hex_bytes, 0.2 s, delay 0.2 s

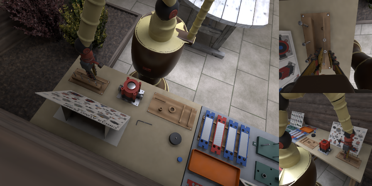R -221 902 533, 0 100 0, 39 0 92, 20. Base. Camera 1756, 8 91 42, 100 -8 0

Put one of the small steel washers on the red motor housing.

80280386E800800800D8D800800800
